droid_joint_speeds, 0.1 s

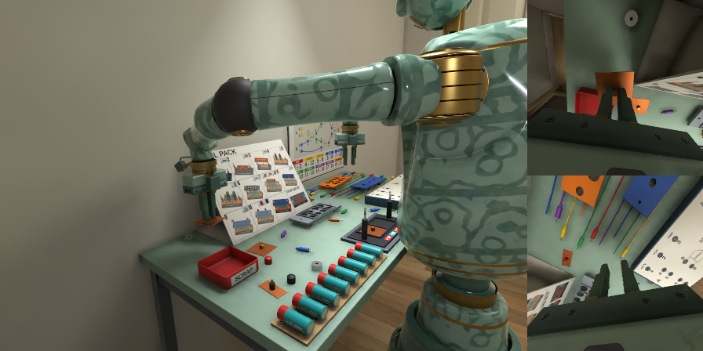R joints 116 73 -119 113 -117 92 -117, 420 -382 157, 1 0 -100, -79 -62 0, 22. L joints 96 35 -104 70 121 -90 53, 584 266 114, -1 0 -100, -13 -99 0, 11. Torso joints 327. Base. Camera 21 779 388, 57 -79 -22, -82 -58 -5

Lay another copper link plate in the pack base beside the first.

[0.00, 0.01, 0.00, 0.00, 0.00, 0.00, 0.00, 0.80, 0.05, 0.03, -0.02, 0.79, -0.17, -0.01, 0.09, 1.00, 0.000, 0.000, 0.000, 0.00]
